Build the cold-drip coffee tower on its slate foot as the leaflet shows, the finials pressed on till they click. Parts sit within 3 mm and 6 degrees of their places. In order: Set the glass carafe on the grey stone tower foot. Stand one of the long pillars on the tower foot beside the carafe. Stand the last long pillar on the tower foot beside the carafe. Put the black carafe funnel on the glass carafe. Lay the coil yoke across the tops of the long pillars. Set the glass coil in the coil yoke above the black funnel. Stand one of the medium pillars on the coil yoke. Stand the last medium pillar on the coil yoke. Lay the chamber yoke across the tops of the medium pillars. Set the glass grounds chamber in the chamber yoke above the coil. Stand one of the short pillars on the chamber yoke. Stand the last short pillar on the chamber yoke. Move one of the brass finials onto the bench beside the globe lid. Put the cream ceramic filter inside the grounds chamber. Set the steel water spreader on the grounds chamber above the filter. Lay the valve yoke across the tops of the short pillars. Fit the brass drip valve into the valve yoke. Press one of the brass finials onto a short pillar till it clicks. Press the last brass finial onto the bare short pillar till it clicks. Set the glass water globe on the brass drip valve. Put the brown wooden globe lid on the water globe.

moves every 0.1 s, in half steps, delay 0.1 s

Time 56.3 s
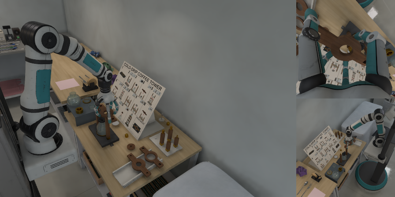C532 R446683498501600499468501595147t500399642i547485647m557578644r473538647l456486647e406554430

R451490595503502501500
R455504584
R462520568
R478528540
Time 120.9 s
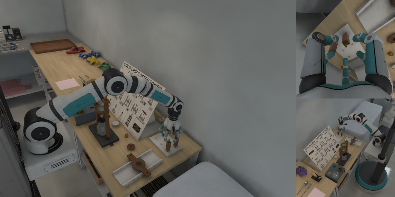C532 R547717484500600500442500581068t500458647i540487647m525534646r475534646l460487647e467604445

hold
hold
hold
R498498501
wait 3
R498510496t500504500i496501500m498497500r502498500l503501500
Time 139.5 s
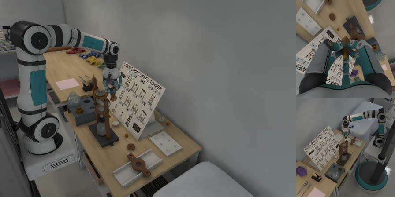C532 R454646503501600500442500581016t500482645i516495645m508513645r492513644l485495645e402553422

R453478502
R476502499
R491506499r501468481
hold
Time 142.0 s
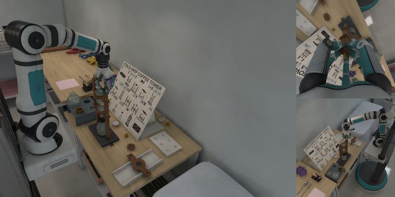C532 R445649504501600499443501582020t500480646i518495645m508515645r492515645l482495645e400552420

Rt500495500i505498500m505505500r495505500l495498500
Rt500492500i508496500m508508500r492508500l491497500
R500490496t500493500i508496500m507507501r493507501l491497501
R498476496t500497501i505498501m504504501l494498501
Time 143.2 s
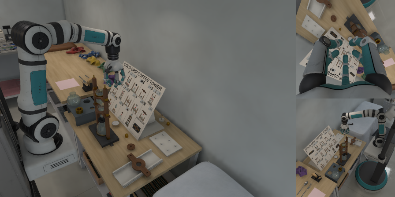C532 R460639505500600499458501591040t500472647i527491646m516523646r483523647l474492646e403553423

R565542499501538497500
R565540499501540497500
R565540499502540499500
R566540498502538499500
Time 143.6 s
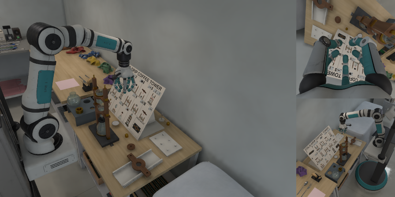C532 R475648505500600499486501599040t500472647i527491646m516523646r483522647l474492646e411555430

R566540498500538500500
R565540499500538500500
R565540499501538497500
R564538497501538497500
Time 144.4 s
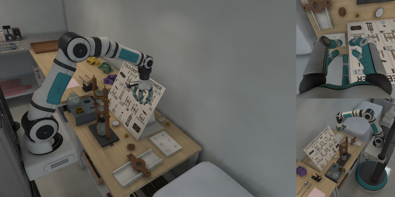C532 R503666506500600500542500591040t500472647i527491646m516523646r483522647l474492646e430566443

R566540498500538500500
R565540499501538497500
R565540499501538497500
R565540499502538499500
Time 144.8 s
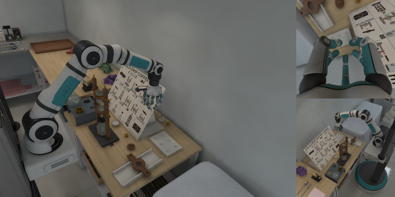C532 R518675507500600500566500575040t500472647i527491646m516523646r483522647l474492646e441574448

R569544499502534499500
R573546497500526500500
R558544497500516500500
R532536497
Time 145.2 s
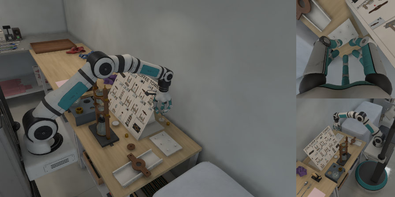C532 R533685507499600500581501558040t500472647i527491646m516523646r483522647l474492646e453587452

R508520499501500497500
hold
hold
hold
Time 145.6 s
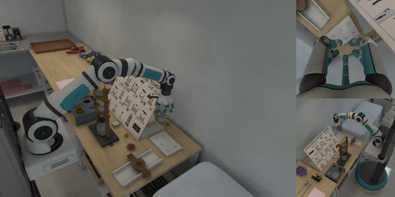C532 R535689507500600500582500557040t500472647i527491646m516523646r483522647l474492646e456592453

hold
R499502498
R498510496e503514501
R498522496e501528502
R498534496e501540502
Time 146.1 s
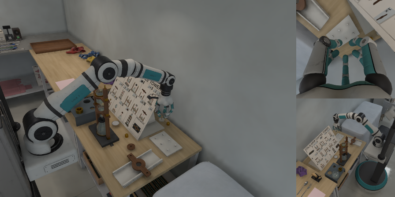C532 R535691507500600500582500557040t500472647i527491646m516523646r483522647l474492646e456592453

R499544498e503546501
R499550498e503548503
R499544498e503546503
R499540498e503544501
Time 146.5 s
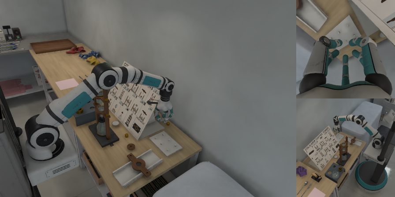C532 R535701507500600500582500557040t500472647i527491646m516523646r483522647l474492646e456601453

R498538496e501544502
R498540496e501546502
R499540498e501546502
R499540498e503546501
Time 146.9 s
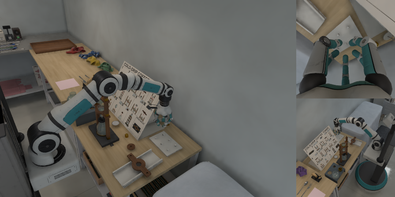C532 R535710507500600500582500557040t500472647i527491646m516523646r483522647l474492646e456610453

R499540498e503546501
R499538498e503544501
R499536498e503542501
R499536498e501542502
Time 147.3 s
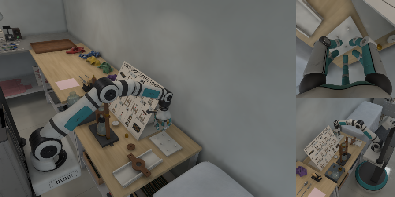C532 R535719507500600500582500557040t500472647i527491646m516523646r483522647l474492646e456619453

R498538496e501544502
R498540496e500546500
R499538498e500546500
R499530498e500544500
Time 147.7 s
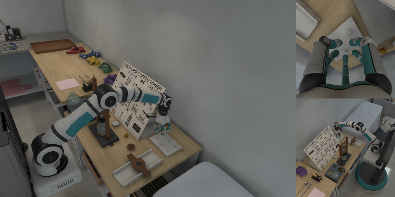C532 R535728507500600500582500557040t500472647i527491646m516523646r483522647l474492646e456628453

R499518498e500530500
hold
hold
hold
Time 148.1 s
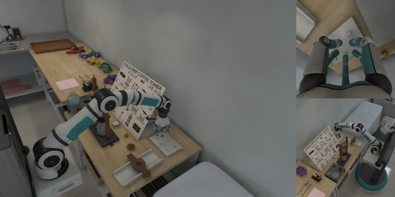C532 R535731507500600500582500557040t500472647i527491646m516523646r483522647l474492646e456634453

hold
hold
R508500503
R520502511
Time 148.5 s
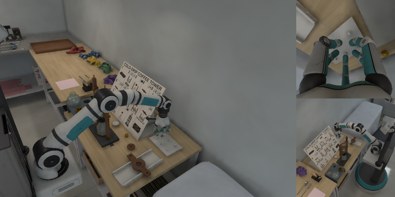C532 R535731507500600500582500557040t500472647i527491646m516523646r483522647l474492646e456634453

R538506523506500498500
R552508535511500495500
R560508544521500493500
R561510552528500490500
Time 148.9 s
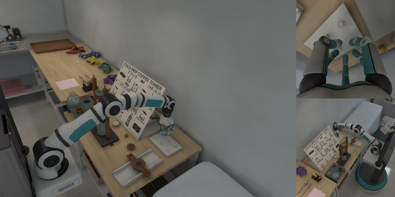C532 R544733514502600505582496557040t500472647i527491646m516523646r483522647l474492646e460642455

R553510558529500487500
R541512565529500487500
R526512567530500489500
R514514568528500490500
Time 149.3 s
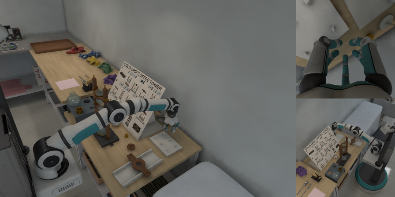C532 R555735528509596526581478554040t500472647i527491646m516523646r483522647l474492646e465654457

R503512568524500490500
R497512569522500491500
R491512567
R490512563506500498500
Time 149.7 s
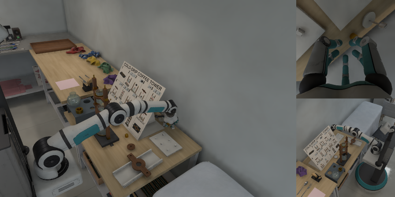C532 R555738543514590541579465549040t500472647i527491646m516523646r483522647l474492646e465659459

R490508548
R493504529
R497498512
hold
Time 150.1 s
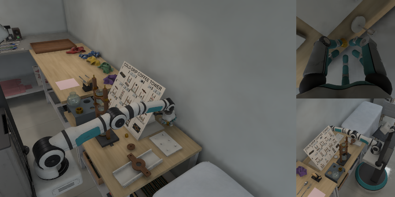C532 R554740553515590542579464549040t500472647i527491646m516523646r483522647l474492646e464670464

hold
R498498496
Rt500505500m502502500r500501500l504501500
hold
Rm502502501
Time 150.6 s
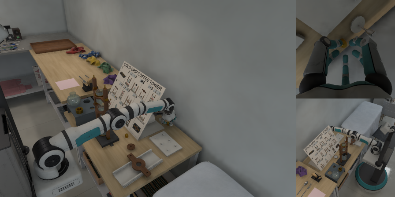C532 R554740553515589542579464549039t500475647i527491646m517523646r483523647l475492646e464671464

Rl503501501
hold
hold
Rl501500500
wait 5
R496498495
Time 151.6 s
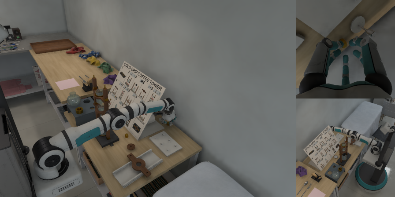C532 R554740553515589542579464549039t500477647i527491646m518525647r483523647l479493647e464671464

hold
hold
hold
R498506496
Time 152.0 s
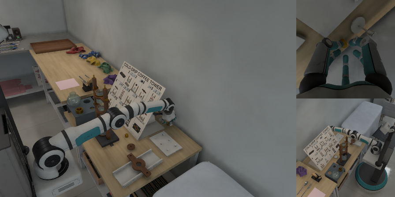C532 R554740553515589542579464549039t500477647i527491646m518525647r483523647l479493647e464670464

R498514496
R498520496
R498520496
R498522496
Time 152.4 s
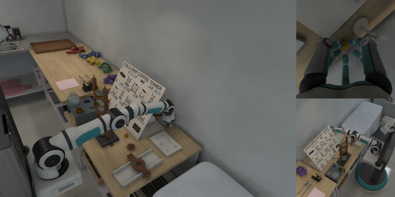C532 R554744553515589542579464549039t500477647i527491646m518525647r483523647l479493647e464671464

R498518496
R498508496
hold
Rt500498502
Rt500497502l499500499
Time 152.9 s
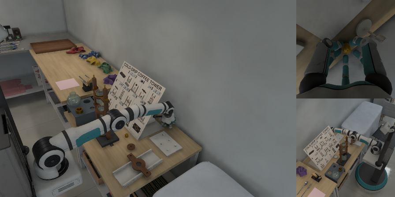C532 R554747552515589542579464549038t500479646i527491646m518525647r483523647l479493647e465673465

Ri496501501m499498500r502497501
Rt500500502l501500500
Rl502500501
Rt500501501i496501500r502497500
Ri496501500r502497500
